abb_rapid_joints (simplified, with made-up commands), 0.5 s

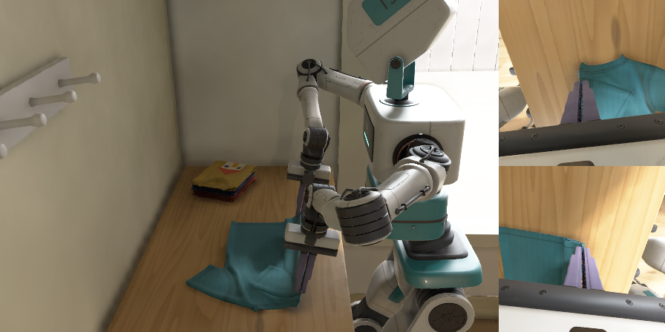R joints 105 42 -124 139 -112 68 11, 323 -162 51, 18 0 -98, -98 1 -18, 3. L joints 103 61 -124 141 -115 70 -5, 324 226 51, 18 -1 -98, 98 0 18, 4. Torso joints 335. Base. Camera 329 1361 887, 9 -91 -40, -100 -8 -4
T_ROB_R: MoveAbsJ [104.6,41.9,-123.7,139.0,-112.2,67.7,11.0], v10, fine, tool0;
T_ROB_R: g_MoveTo 3.5;
T_ROB_L: MoveAbsJ [103.2,60.8,-123.8,141.5,-114.8,69.6,-5.4], v10, fine, tool0;
T_ROB_L: g_MoveTo 3.7;
Set_torso [334.8];
Set_base [0.0,0.0,0.0];

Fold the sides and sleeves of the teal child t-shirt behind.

T_ROB_R: MoveAbsJ [99.9,40.5,-126.0,139.7,-117.5,67.2,14.9], v80, fine, tool0;
T_ROB_R: g_MoveTo 3.7;
T_ROB_L: MoveAbsJ [98.0,60.5,-125.7,142.2,-119.9,69.0,-2.7], v80, fine, tool0;
T_ROB_L: g_MoveTo 3.8;
Set_torso [335.6];
Set_base [-0.2,0.0,0.0];
